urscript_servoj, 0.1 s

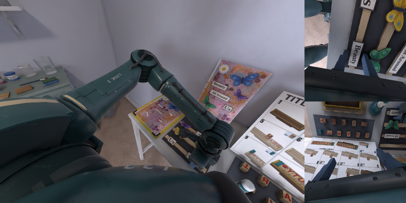R joints 117 62 -95 110 -71 104 -131, 398 -286 269, 0 0 -100, 0 100 0, 110. L joints 94 6 -112 109 87 -69 -2, 315 -33 23, 0 0 -100, 97 -26 0, 38. Torso joints 352. Base. Camera 100 44 486, 62 39 -68, 53 -85 0
servoj([2.0472, 1.0865, -1.6567, 1.9207, -1.2430, 1.8079, -2.2777]) # right
rq_move(0) # right
servoj([1.6396, 0.1045, -1.9474, 1.9086, 1.5142, -1.1992, -0.0289]) # left
rq_move(166) # left
set_torso([0.352])
set_base([0.000, 0.000, 0.0000])

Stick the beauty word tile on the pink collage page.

rq_move(203) # left
set_base([0.000, 0.000, -0.0001])
